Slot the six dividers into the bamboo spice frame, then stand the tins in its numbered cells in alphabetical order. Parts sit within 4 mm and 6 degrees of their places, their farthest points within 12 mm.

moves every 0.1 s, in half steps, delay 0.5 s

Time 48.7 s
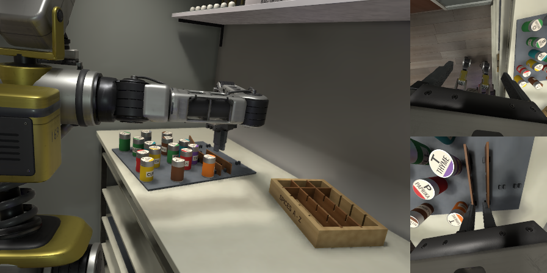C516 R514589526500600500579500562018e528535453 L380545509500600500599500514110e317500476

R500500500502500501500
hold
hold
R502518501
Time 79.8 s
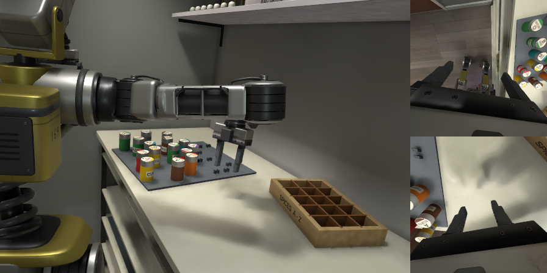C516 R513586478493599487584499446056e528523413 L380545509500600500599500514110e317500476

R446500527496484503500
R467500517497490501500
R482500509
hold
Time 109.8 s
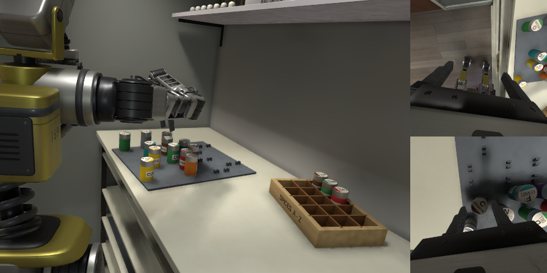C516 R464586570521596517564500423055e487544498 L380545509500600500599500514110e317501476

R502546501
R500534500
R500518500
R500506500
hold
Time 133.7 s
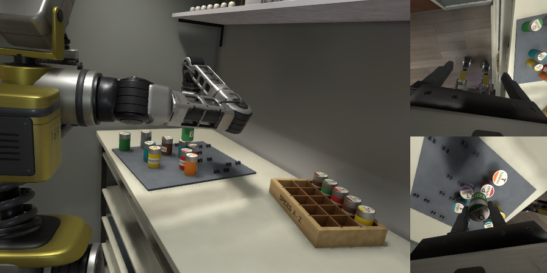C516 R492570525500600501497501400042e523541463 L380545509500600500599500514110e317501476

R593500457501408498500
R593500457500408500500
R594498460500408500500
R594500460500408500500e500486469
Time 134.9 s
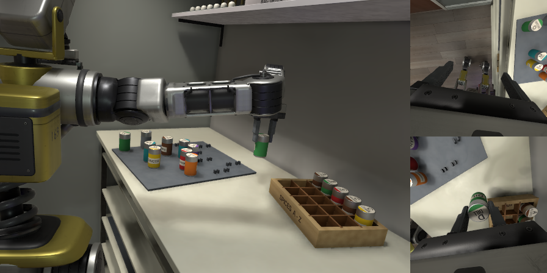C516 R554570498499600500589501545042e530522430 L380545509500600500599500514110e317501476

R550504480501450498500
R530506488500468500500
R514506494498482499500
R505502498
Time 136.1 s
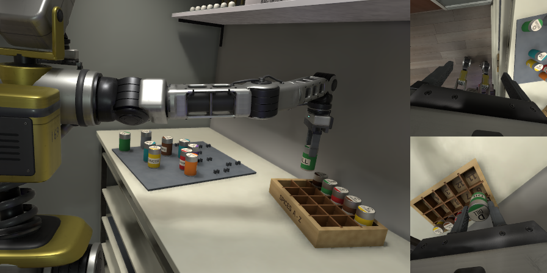C516 R584572484500600499509501600042e530526437 L380545509500600500599500514110e317501476

R500554500
R500542500
R500532500
R500522500
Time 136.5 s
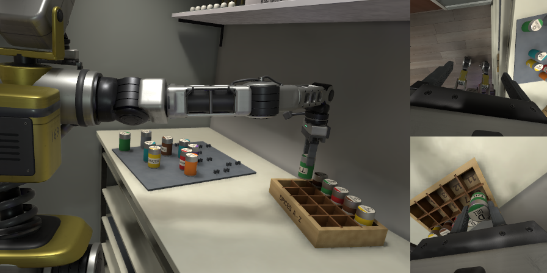C516 R584581485500600499509501600042e530526436 L380545509500600500599500514110e317501476

R500512500
R500506500
hold
hold
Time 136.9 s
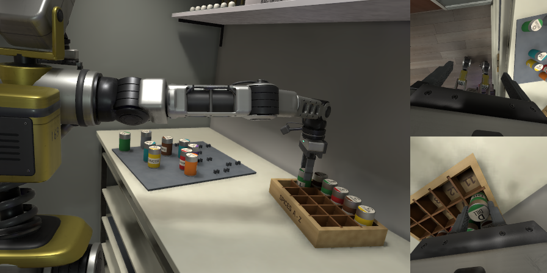C516 R584593485501600499509501600042e530527437 L380545509500600500599500514110e317501476

R500502500500500500513
hold
hold
hold
hold
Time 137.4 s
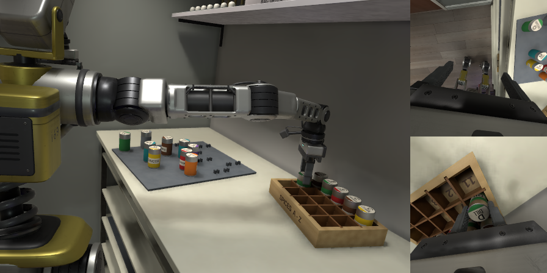C516 R584594485500600499509501600042e530528437 L380545509500600500599500514110e317501476

hold
R500484500
R497464501
R494436504
R481418511e502492487
R448432532
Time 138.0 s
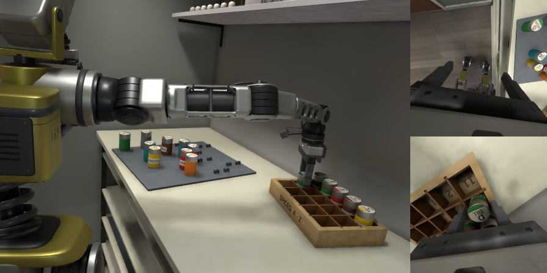C516 R584595485501600499509501600055e530528437 L380545509500600500599500514110e317501476

R414460556500498500500
R397480567
R393488567499498502500
R393492567501498503500
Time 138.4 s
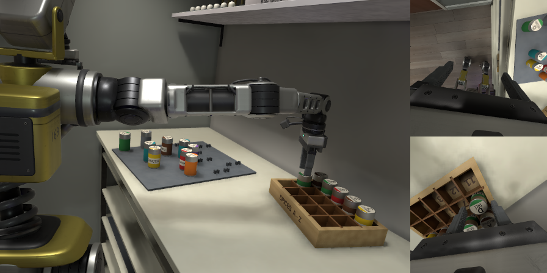C516 R582582486501600499509501600055e530525435 L380545509500600500599500514110e317501476

R395494568
R395498568500498500500
R393500567500496500500
R395500568
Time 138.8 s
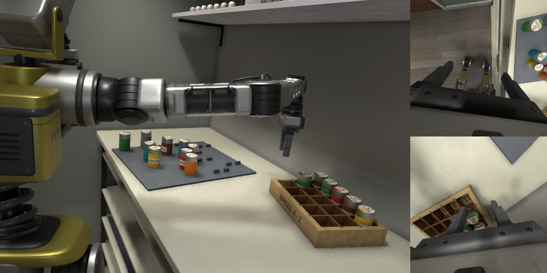C516 R561576499501600499508501600055e530524434 L380545509500600500599500514110e317501476

R395502568501498503500
R395504568
R395506568500498500500e467538584
R395508568
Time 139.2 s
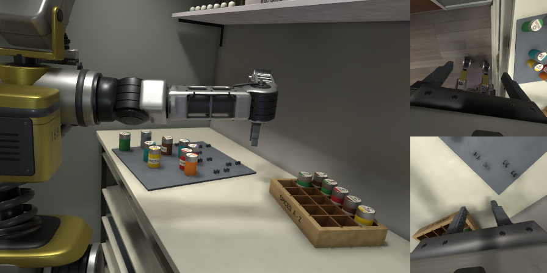C516 R538575514501600500506500600055e530530443 L380545509500600500599500514110e317501476

R395514566500498500500
R399522564
R407526561502498501500e452508565
R424530549502496501500
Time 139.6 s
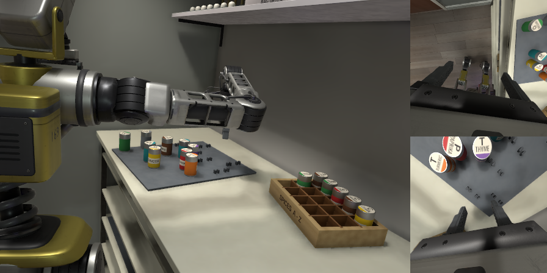C516 R514575529500600499505500600055e525540460 L380545509500600500599500514110e317501476

R445530535
R467528521
R487522509
R496514503
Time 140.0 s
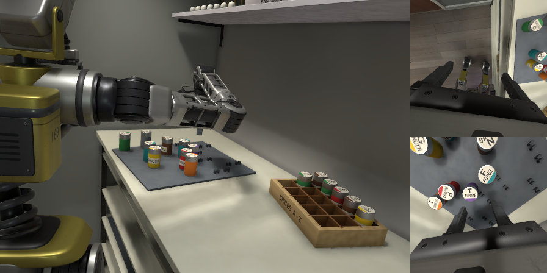C516 R494579542500600499504501600055e516545474 L380545509500600500599500514110e317501476

hold
hold
hold
R497520501
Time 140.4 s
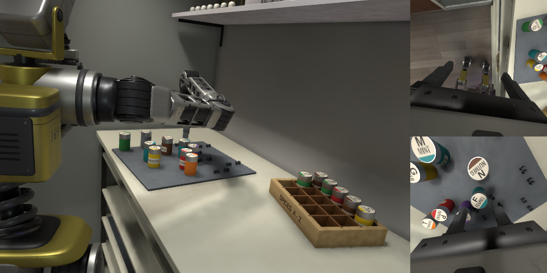C516 R484585548500600500502500600055e508547483 L380545509500600500599500514110e317501476

R496542503
R497544501
R500534500
R500518500
hold
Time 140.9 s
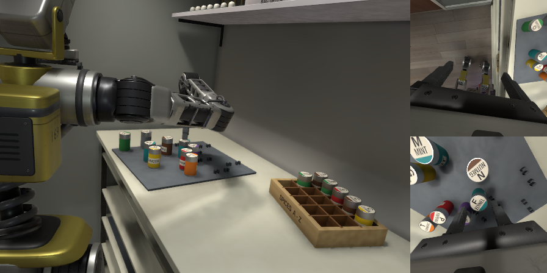C516 R484586549500600500502500600055e508548482 L380545509500600500599500514110e317501476

hold
R500500500500502500483
hold
R500500500500500500500
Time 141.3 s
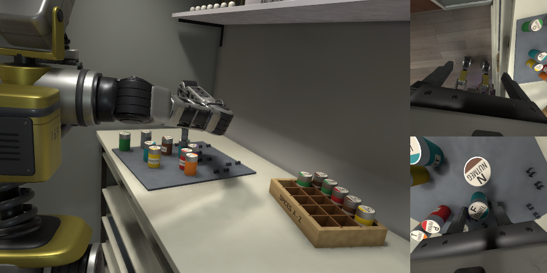C516 R483595549500600500502500600055e508550482 L380545509500600500599500514110e317501476

hold
R500498500
R500484500500500500494
R500462500
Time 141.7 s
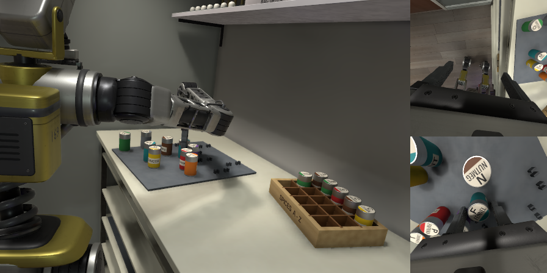C516 R483595549500600500503500600042e508550482 L380545509500600500599500514110e317501476

R503430499500502500500
R506404496500506500500
R521394484500522500500
R540402469500542500500
R561440454500562500500
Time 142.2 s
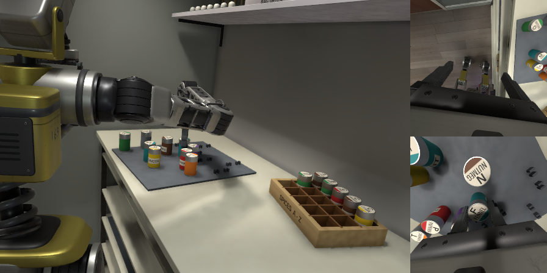C516 R483591549500600500503500600042e508549482 L380545509500600500599500514110e317501476

R575480444499578502500
R582498438499584502500
R583500436498586499500
R581500436498588499500
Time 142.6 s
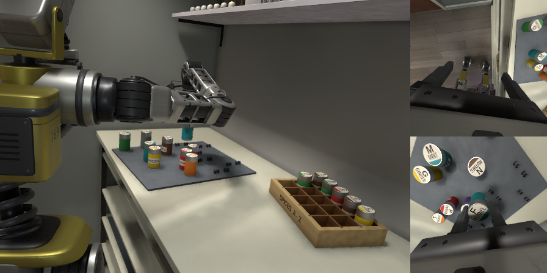C516 R488570545500600500520500598042e511541482 L380545509500600500599500514110e317501476

R582500438500588500500
R582500438500586500500
R582500438500586500500
R582500438500586500500
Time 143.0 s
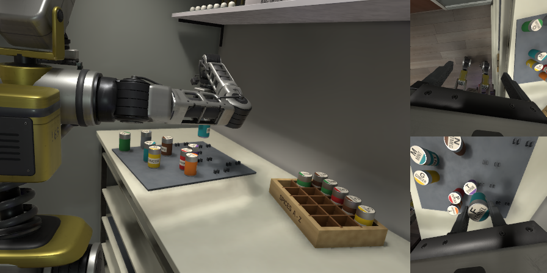C516 R506567532500600500573500568042e521539467 L380545509500600500599500514110e317501476

R583500436500586500500
R583500436500586500500e509472433
R582498438500586500500e504478444
R582500438498586499500e499474448
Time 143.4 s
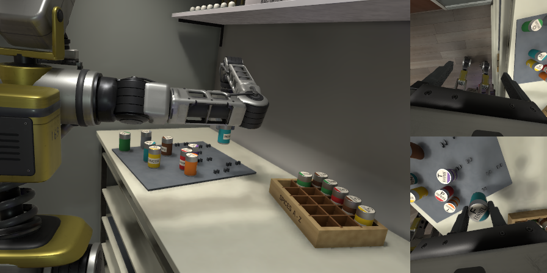C516 R524567518500600500600500508042e529533449 L380545509500600500599500514110e317501476

R583500436498586499500e497474456
R582500438500586500500e497486461
R582500438500586500500e497490470
R584502439500586500500
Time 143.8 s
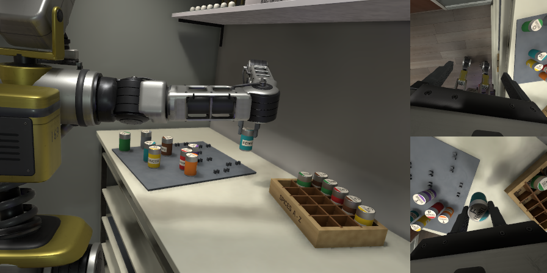C516 R542567505500600501584501446042e531527434 L380545509500600500599500514110e317501476

R582504438498586499500
R580506439498584499500
R576506442499580497500
R564508452501566498500
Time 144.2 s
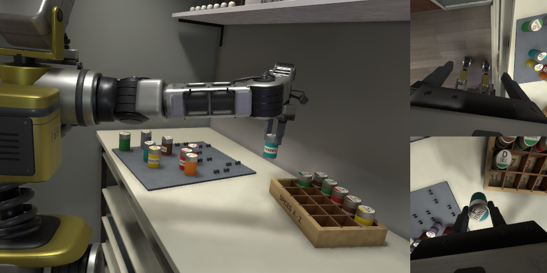C516 R560568491499600501533501405042e530522426 L380545509500600500599500514110e317500476

R550510462500552500500
R532512476498534499500
R518510487498518499500
R507504495501508498500
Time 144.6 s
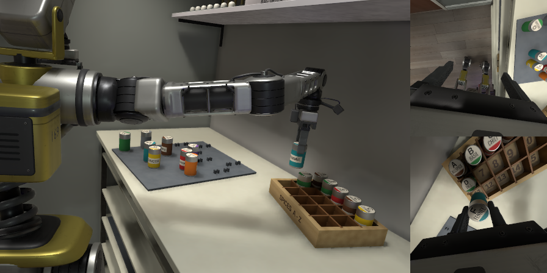C516 R578569477500600500469500405042e530521424 L380545509500600500599500514110e317501476

hold
hold
R499500502
hold
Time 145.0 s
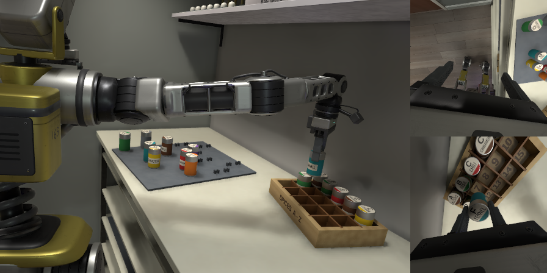C516 R586571471500600500444500417042e530521426 L380545509500600500599500514110e317501476

hold
R503518499
R503538499499502502500
R502556501
R502566501
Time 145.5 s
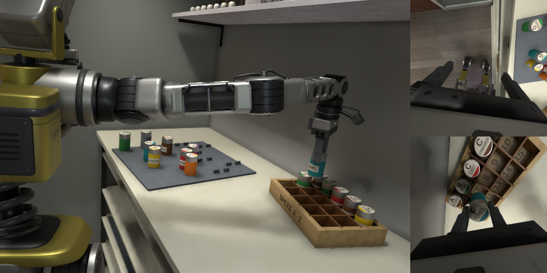C516 R586571471501600501443501418042e530521425 L380545509500600500599500514110e317501476

R500562500
R500552500
R500542500e500516500
R500532500
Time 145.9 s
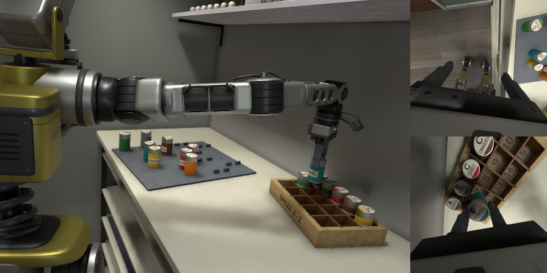C516 R587579471500600500442500418042e530523426 L380545509500600500599500514110e317501476

R500520500
R501512498
hold
hold
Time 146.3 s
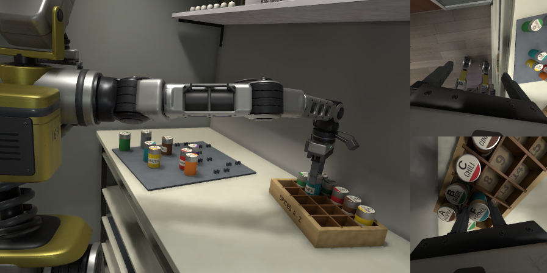C516 R587591471500600500442500418042e530526427 L380545509500600500599500514110e317501476

R500502500
hold
R500502500500500500514
hold
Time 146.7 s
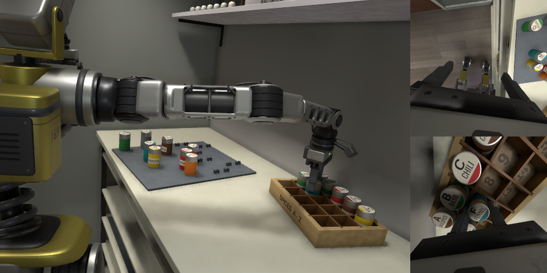C516 R587594471500600500442500418042e531527427 L380545509500600500599500514110e317501476

hold
hold
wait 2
R500482500
R497462501
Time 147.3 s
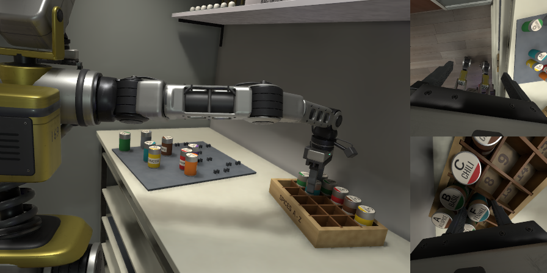C516 R587594471500600500442500418056e531527427 L380545509500600500599500514110e317501476

R492432503500494500500
R479414507500486500500
R441428520500462500500
R402456536500436500500
R382480544500424500500e491486460
R377494544500422500500e496500473
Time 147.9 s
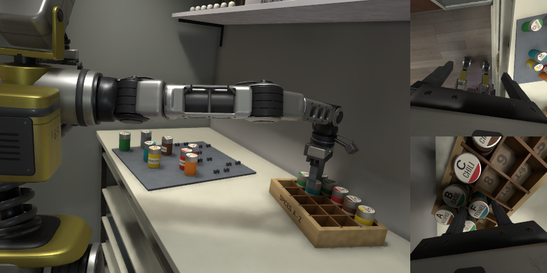C516 R586589471500600500443500418056e530525426 L380545509500600500599500514110e317501476

R377500546499420502500
R377500546499420502500
R377502546499420502500
R377502546501420503500
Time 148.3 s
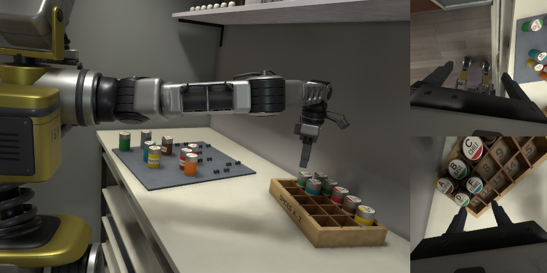C516 R571575477500600500474500403056e528520417 L380545509500600500599500514110e317501476

R377502546501420503500
R377502544499420502500e511526550
R377502546499420502500e511534563
R378500547499422502500
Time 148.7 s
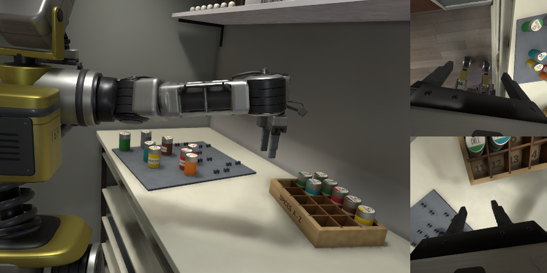C516 R545574487501600500533500406056e528520417 L380545509500600500599500514110e317501476

R379502545500422500500
R379506545500422500500
R380510543499422502500
R380514543499422502500
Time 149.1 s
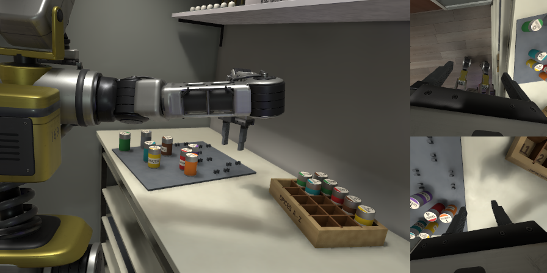C516 R518575497500600500581500442056e530525427 L380545509500600500599500514110e317501476

R385520543502426501500
R393524540502430501500e452536597
R411530534499442502500e455524576
R432532524500456500500e461520556
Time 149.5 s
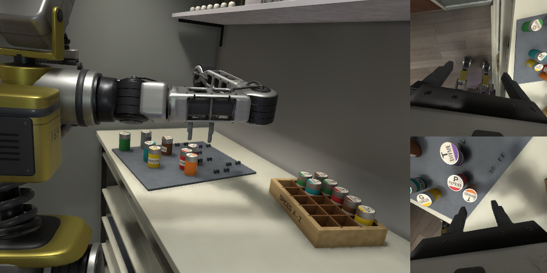C516 R491575506501600500600499498056e528534450 L380545509500600500599500514110e317501476

R460530513502474501500e477520529
R481522506501488503500
R496512503
R500504500500500500500
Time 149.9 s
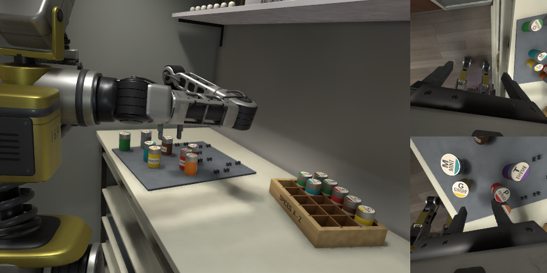C516 R466580515500600500586500551056e519542471 L380545509500600500599500514110e317501476

hold
hold
R500522500
R500542500
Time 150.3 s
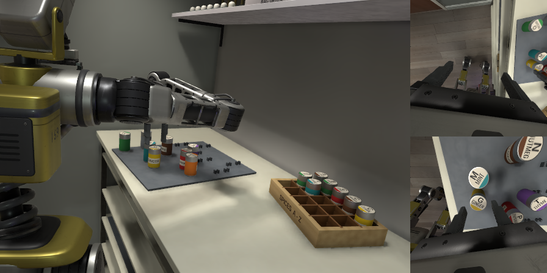C516 R459586518500600500576500565056e515545475 L380545509500600500599500514110e317501476

R500544500
R500534500
R500520500
hold
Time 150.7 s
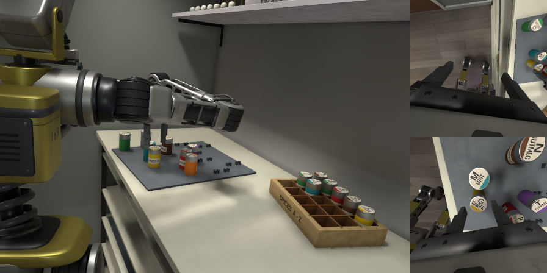C516 R459586518500600500576500565056e515546475 L380545509500600500599500514110e317501476

hold
hold
R500500500500500500482
hold
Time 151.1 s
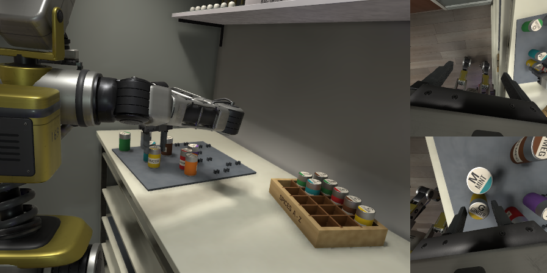C516 R459595518500600500576500565056e516548474 L380545509500600500599500514110e317501476

hold
hold
R500490500
R500472500500500500494
R503444499
